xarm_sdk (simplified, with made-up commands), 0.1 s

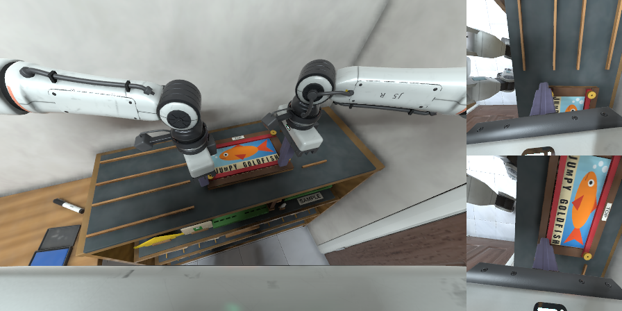R 437 -150 48, 0 0 -100, 96 26 0, 0. L 371 82 49, 0 0 -100, 91 40 0, 0. Base. Head 0 54. Camera 143 0 488, 58 0 -81, 0 -100 0
right.set_servo_cartesian([436.6, -150.0, 48.4, 180.0, 0.1, 105.2])
right.set_gripper_position(0)
left.set_servo_cartesian([371.1, 82.4, 48.8, -179.9, 0.1, 113.8])
left.set_gripper_position(0)
base.move(0.0, 0.0, 0.0)
head.move(0.0, 54.3)

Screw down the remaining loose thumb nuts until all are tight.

right.set_servo_cartesian([435.6, -149.8, 60.9, 180.0, 0.3, 105.4])
left.set_servo_cartesian([370.0, 82.8, 60.1, -179.9, 0.2, 115.8])
base.move(-0.1, 0.0, 0.0)
head.move(-0.2, 54.2)
